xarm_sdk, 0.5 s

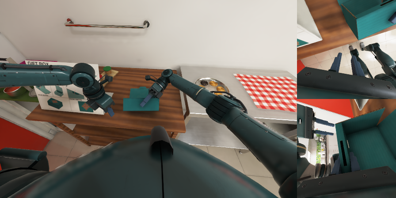R 424 66 929, -69 61 -40, 53 4 -84, 21. L 350 215 954, 1 -8 -100, -50 -86 6, 30. Base. Head 5 50. Camera 106 7 1359, 64 6 -77, 9 -100 0
right.set_servo_cartesian([423.7, 66.4, 929.3, -115.4, -20.8, 58.0])
right.set_gripper_position(163)
left.set_servo_cartesian([349.7, 215.2, 953.7, 176.3, -2.6, -30.0])
left.set_gripper_position(231)
base.move(0.0, 0.0, 0.0)
head.move(5.0, 50.0)

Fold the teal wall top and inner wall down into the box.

right.set_servo_cartesian([418.7, 66.5, 926.3, -116.7, -21.4, 58.7])
right.set_gripper_position(138)
left.set_servo_cartesian([349.7, 215.2, 953.6, 176.3, -2.6, -30.0])
base.move(-0.1, 0.0, 0.0)
